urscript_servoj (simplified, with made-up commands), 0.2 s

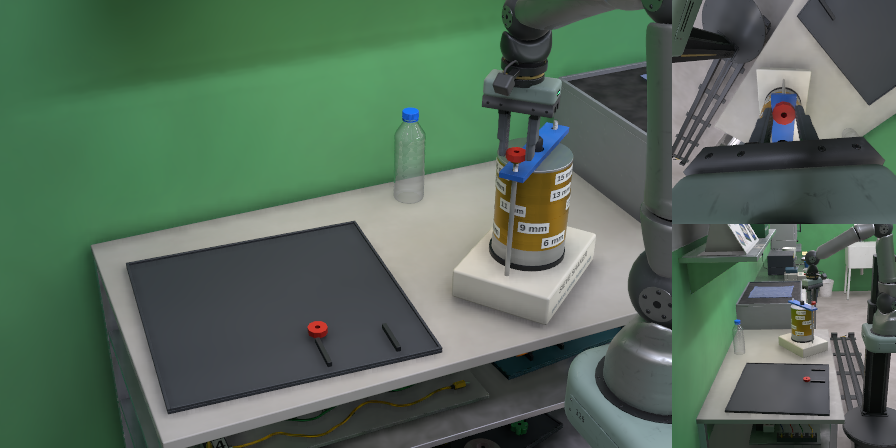R joints 61 4 -29 116 2 61 -136, 50 -393 1030, 0 0 -100, 71 -71 0, 32. Torso joints 465. Camera 820 860 1761, -30 -81 -51, -93 36 -2
servoj([1.0565, 0.0621, -0.5106, 2.0159, 0.0391, 1.0717, -2.3728])
rq_move(181)
set_torso([0.465])

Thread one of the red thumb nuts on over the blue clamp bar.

servoj([1.0596, 0.0626, -0.5130, 2.0107, 0.0400, 1.0762, -2.3782])
rq_move(190)
